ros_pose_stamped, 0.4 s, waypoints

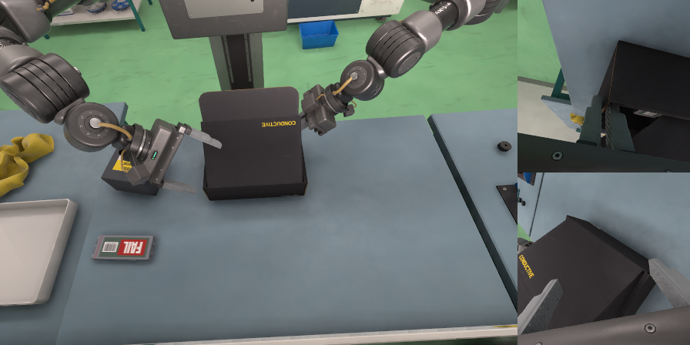R 603 -53 152, 0 71 -71, 59 -57 -57, 106. L 462 152 77, 0 -71 -71, 100 0 0, 7. Base. Camera 879 79 614, -48 -2 -88, 5 100 -5
right_pose: {position: {x: 0.6032, y: -0.0532, z: 0.1519}, orientation: {x: -0.877, y: -0.290, z: -0.118, w: 0.364}}
right_gripper: {position: 0.1063}
left_pose: {position: {x: 0.4615, y: 0.1520, z: 0.0768}, orientation: {x: 0.654, y: 0.651, z: -0.272, w: 0.271}}
left_gripper: {position: 0.0071}
base: {forward: 0.0000, left: 0.0000, turn_left: 0.000}

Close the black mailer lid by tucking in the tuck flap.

right_pose: {position: {x: 0.6158, y: 0.0343, z: 0.1313}, orientation: {x: -0.883, y: -0.270, z: -0.112, w: 0.366}}
left_pose: {position: {x: 0.4623, y: 0.1954, z: 0.1190}, orientation: {x: 0.655, y: 0.652, z: -0.273, w: 0.268}}
left_gripper: {position: 0.0086}
base: {forward: 0.0001, left: 0.0000, turn_left: 0.000}
